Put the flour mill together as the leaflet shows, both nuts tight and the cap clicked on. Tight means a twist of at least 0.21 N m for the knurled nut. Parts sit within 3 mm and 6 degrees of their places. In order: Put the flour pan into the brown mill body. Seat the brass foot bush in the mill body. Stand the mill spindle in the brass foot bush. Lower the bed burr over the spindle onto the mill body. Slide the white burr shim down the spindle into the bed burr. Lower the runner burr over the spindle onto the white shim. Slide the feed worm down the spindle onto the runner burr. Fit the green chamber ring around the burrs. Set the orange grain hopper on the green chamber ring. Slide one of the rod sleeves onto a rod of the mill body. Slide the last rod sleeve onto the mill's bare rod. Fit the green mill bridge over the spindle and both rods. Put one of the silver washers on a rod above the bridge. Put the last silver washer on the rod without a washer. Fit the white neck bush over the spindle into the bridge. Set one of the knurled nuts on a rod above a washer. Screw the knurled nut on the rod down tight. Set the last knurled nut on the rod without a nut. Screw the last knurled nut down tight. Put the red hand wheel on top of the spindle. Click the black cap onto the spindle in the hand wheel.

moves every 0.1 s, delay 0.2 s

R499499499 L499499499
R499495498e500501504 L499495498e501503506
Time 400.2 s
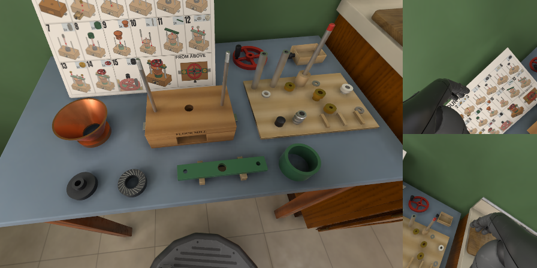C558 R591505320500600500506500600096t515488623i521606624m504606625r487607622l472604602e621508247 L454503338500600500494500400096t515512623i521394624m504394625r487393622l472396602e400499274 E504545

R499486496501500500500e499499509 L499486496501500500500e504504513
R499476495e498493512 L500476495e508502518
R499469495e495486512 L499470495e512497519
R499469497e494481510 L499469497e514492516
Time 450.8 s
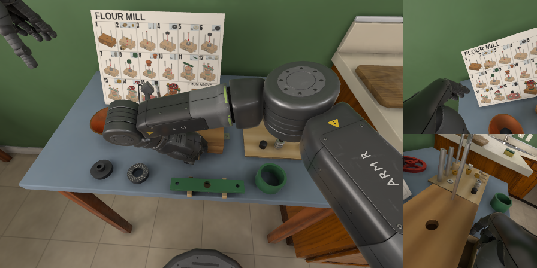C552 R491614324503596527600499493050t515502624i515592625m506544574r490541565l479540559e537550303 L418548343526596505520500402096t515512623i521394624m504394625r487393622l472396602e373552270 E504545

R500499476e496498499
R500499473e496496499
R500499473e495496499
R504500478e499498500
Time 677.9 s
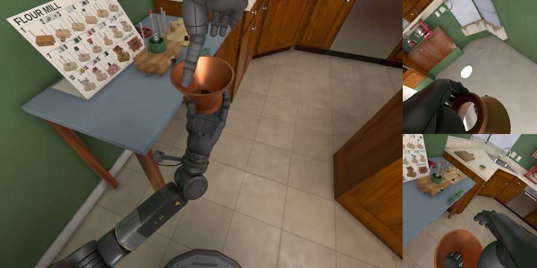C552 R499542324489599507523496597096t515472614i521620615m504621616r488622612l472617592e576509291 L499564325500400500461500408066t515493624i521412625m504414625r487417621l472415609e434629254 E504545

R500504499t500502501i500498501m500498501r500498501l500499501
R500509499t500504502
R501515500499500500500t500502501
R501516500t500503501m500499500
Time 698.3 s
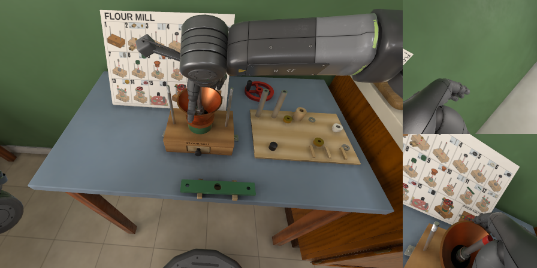C552 R497584342487599501524503597096t515484621i522613621m504607625r488606622l472604603e575530301 L394542300500400500520500402096t515511623i521396625m504395625r488395622l472397603e379591203 E504545

R501499500t499505501i500495502m500497501r500498501
Rt501500500i500500501m500500501r500500501
Rt500499499i500501499m500501499r500501500l500501499
Rt499499499i500501499m500501499r500501499l500502499
Rt499498499i500503498m500502498r500502499l500503498
Rt500498499i500505497m500503498r500503498l500503498
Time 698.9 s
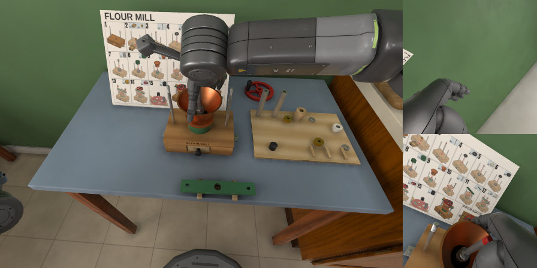C552 R497584343487599501524502597096t516482620i522615620m504608624r488607621l472605602e575530301 L394542300500400500520500402096t515511623i521396625m504395625r488395622l472397603e379591203 E504545

Rt500493496i500508492m500510494r500508495l501505496
Rt501493495i499506492r500508495l500511492
Rt498496497i499503495r500509495
Rt499499499i499499501
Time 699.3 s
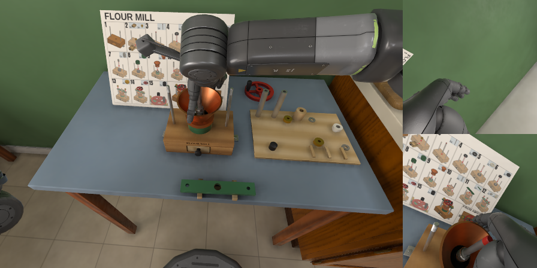C552 R497584342487599501524503597096t516477617i522620617m504615620r488613618l473607600e575530301 L394542300500400500520500402096t515511623i521396625m504395625r488395622l472397603e379591203 E504545

Ri500498503l499503497
hold
hold
hold
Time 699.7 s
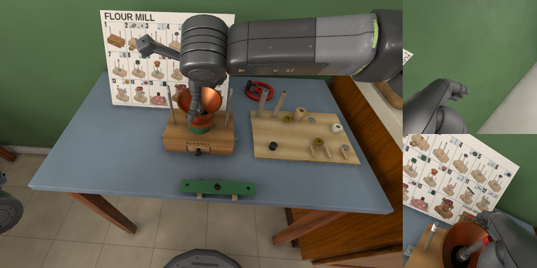C552 R497584342487599501524503597096t515474615i521619616m504619618r488620614l472614595e575530301 L394542300500400500520500402096t515511623i521396625m504395625r488395622l472397603e379591203 E504545

R502495499
R503489499
R507481498
R513477497
R516478496
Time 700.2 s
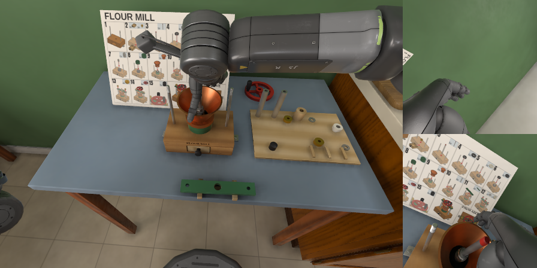C552 R498582342487599501524503597096t515474615i521619616m504619618r488620614l472613596e576529301 L394542300500400500520500402096t515511623i521396625m504395625r488395622l472397603e379591203 E504545

R516483496
R511490497
R506495498
hold
